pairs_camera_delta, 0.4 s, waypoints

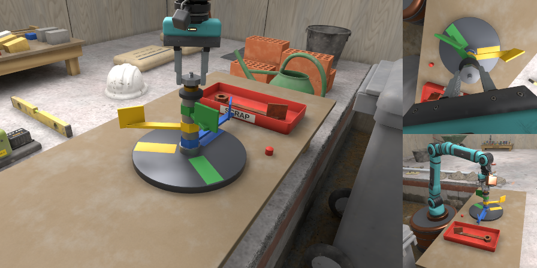R -22 -119 632, -4 86 50, -100 -2 -5, 40. Base. Camera 618, 3 -86 -50

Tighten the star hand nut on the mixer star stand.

rotation rx=-2.0 ry=+49.2 rz=+28.7 grip=-10 | base forward=+0 left=+0 turn_left=+0.0
